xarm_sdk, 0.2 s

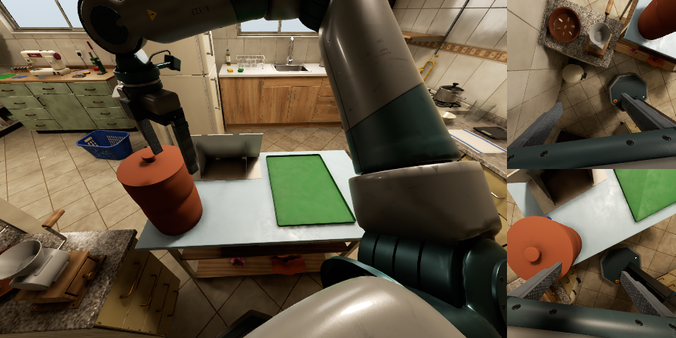R 515 -37 414, 0 0 -100, -90 -44 0, 128. L 366 484 500, 0 0 -100, 0 -100 0, 128. Base. Head -31 43. Camera 126 -40 688, 63 -38 -68, -51 -86 0
right.set_servo_cartesian([514.8, -36.8, 414.0, 179.8, -0.1, -63.7])
right.set_gripper_position(850)
left.set_servo_cartesian([366.3, 483.8, 500.0, 179.9, 0.1, 0.1])
left.set_gripper_position(850)
base.move(0.0, 0.0, 0.0)
head.move(-30.8, 43.1)

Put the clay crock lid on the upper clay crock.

finish()
